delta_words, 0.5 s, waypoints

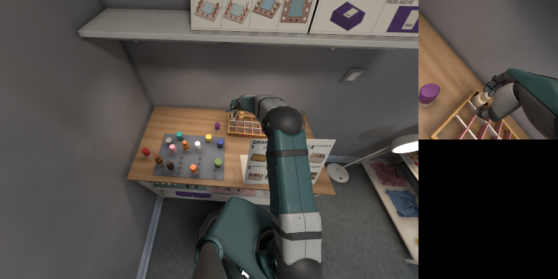R 161 700 644, 2 100 1, -7 -1 100, 37, tips 15 21 124, 24 73 125, 6 73 125. Base. Head 35 58. Camera 850, 0 85 53, 100 0 0

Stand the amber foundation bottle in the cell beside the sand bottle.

R left 167 up 12 near 106 tipnear 1 ccw 15 close 1t500499500i500501500m500500500 B500500500
